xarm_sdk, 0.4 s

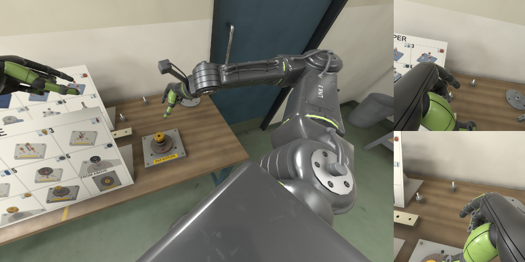R 457 -193 1091, 23 53 -82, 91 -41 0, 47, tips 15 4 124, 15 89 125, 6 44 74, -10 40 66, -21 39 60. L 523 15 1236, 0 -73 -69, -100 -1 0, 40, tips 15 -9 124, 15 -85 125, 6 -43 74, -10 -40 66, -22 -39 60. Base. Head -39 51. Camera 83 -49 1421, 49 -39 -78, -63 -78 0
right.set_servo_cartesian([457.4, -192.8, 1091.3, -179.8, -35.1, 65.9])
right.set_gripper_position(418)
right.move_thumb(14.7, 4.2, 124.4)
right.move_index(14.9, 89.3, 125.1)
right.move_middle(5.8, 43.6, 73.9)
right.move_ring(-9.7, 40.2, 66.1)
right.move_little(-21.3, 38.8, 59.9)
left.set_servo_cartesian([523.4, 14.6, 1235.6, 179.8, -46.7, -89.5])
left.set_gripper_position(353)
left.move_thumb(15.3, -9.1, 124.3)
left.move_index(15.0, -84.7, 125.2)
left.move_middle(6.3, -43.2, 73.9)
left.move_ring(-10.3, -40.3, 66.0)
left.move_little(-21.6, -39.5, 59.5)
base.move(0.0, 0.0, 0.0)
head.move(-38.8, 50.8)

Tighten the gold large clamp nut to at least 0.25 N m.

finish()
